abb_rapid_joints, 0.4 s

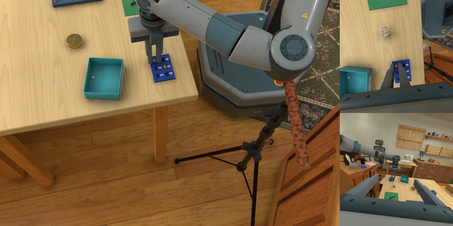R joints 49 28 -27 106 -72 69 -38, 599 -6 298, -5 98 -19, 100 6 1, 128. L joints 52 63 -53 107 -106 96 -46, 561 428 23, 0 0 -100, -99 -11 0, 15. Torso joints 725. Camera 608 1033 898, -8 -43 -90, -99 11 3
T_ROB_R: MoveAbsJ [48.7,27.6,-27.4,106.0,-72.1,69.2,-38.3], vmax, fine, tool0;
T_ROB_R: g_MoveTo 128.0;
T_ROB_L: MoveAbsJ [52.1,63.0,-53.4,107.4,-105.8,95.6,-45.5], vmax, fine, tool0;
T_ROB_L: g_MoveTo 14.9;
Set_torso [725.2];

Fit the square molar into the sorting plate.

T_ROB_L: MoveAbsJ [54.5,66.9,-51.2,117.7,-110.2,95.5,-39.9], vmax, fine, tool0;
